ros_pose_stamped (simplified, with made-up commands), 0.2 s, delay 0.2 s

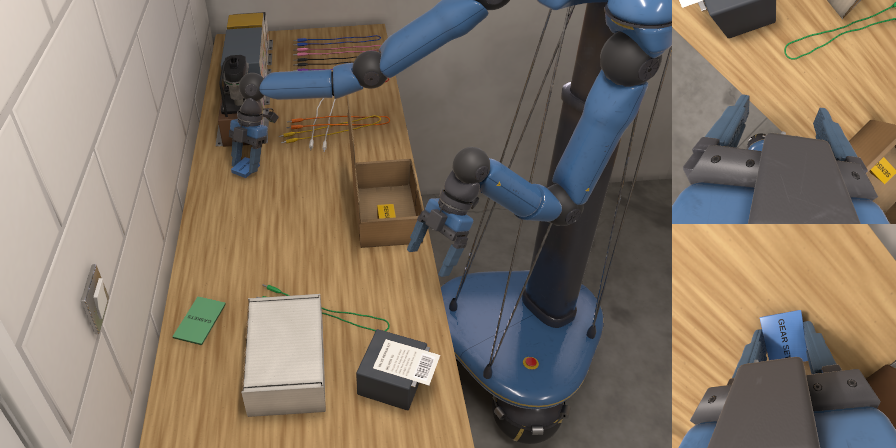R 680 -487 886, 32 17 -93, 47 -88 0, 51. L 528 181 994, 46 6 -88, 14 -99 0, 88. Base. Camera 1187 1032 2056, -34 -66 -67, -87 50 -5
right_pose: {position: {x: 0.6797, y: -0.4869, z: 0.8862}, orientation: {x: -0.954, y: -0.237, z: -0.179, w: 0.044}}
right_gripper: {position: 0.0509}
left_pose: {position: {x: 0.5278, y: 0.1811, z: 0.9942}, orientation: {x: -0.968, y: -0.067, z: -0.241, w: 0.016}}
left_gripper: {position: 0.0877}
base: {forward: 0.0000, left: 0.0000, turn_left: 0.000}

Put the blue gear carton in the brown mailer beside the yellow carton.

right_pose: {position: {x: 0.6793, y: -0.4857, z: 0.8887}, orientation: {x: -0.954, y: -0.237, z: -0.179, w: 0.045}}
right_gripper: {position: 0.0487}
left_pose: {position: {x: 0.5275, y: 0.1814, z: 0.9943}, orientation: {x: -0.968, y: -0.067, z: -0.241, w: 0.016}}
base: {forward: 0.0000, left: 0.0001, turn_left: 0.000}
